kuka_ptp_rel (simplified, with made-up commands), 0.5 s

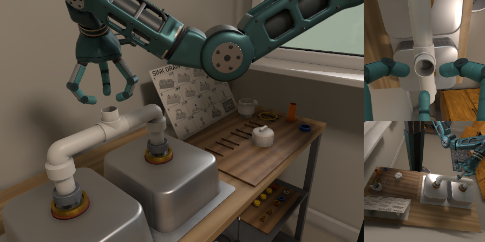R joints -1 51 73 -42 -109 -122, 619 -61 330, 0 0 -100, -23 97 0, 48, tips 0 -33 137, 28 16 137, -28 16 136. Torso joints 732. Base. Camera 431 532 553, 3 -90 -43, -100 -2 -4

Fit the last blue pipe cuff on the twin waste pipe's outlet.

PTP_REL {A1 0.08, A2 0.01, A3 -0.04, A4 0.07, A5 0.05, A6 -0.02}
GRIP(48.3)
SET_base({forward -0.1, left 0.0, turn_left -2.18})
